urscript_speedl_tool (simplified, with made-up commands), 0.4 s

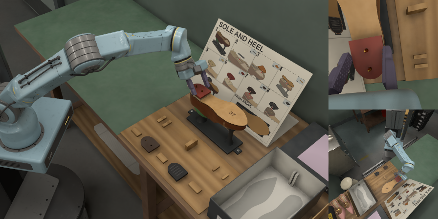R 111 923 957, 38 80 -46, -77 -1 -64, 52. Base. Camera 1073, 0 73 68, 100 0 0

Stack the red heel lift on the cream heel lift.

speedl(in_tool([-0.003, 0.000, 0.004, 0.00, 0.00, 0.00]), a=5)
rq_move(84)
set_base([0.000, 0.000, 0.000])
